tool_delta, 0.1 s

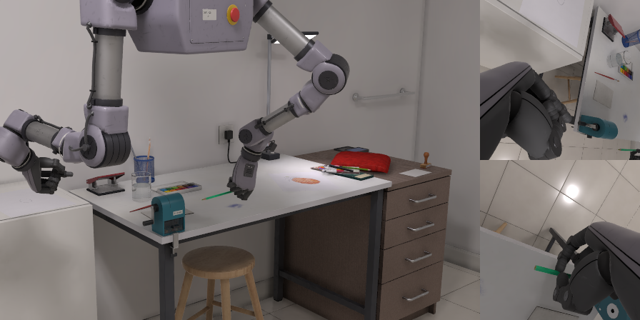R -12 551 1983, -51 58 63, 13 78 -62, 0, tips 14 44 108, 22 58 110, 5 45 63, -12 43 56, -28 41 51. L -464 435 1693, 85 26 46, 50 -69 -53, 0, tips 21 -44 80, 20 -47 125, 5 -44 74, -11 -40 67, -27 -38 59. Base. Camera 660, 0 22 97, 100 -1 0

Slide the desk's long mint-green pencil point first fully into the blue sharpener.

R493497521499499503500t505515491i499485490m500500500r500500500l500500500 L500500500t500500500i500500500m500500501r500500500l500500500
